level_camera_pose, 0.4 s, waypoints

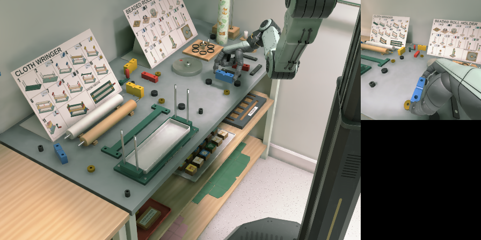R 196 1038 1657, -28 86 -42, -83 0 56, 50, tips 20 9 149, 20 105 150, 8 53 77, -13 50 69. Base. Camera 1119, 0 62 79, 100 0 0
R549759664472586458417500556050t500500500i500500500m500500500r500500500 B500500500

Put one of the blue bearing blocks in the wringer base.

R538748649471586457417501556035t501516499i501484500m500501498r500502498
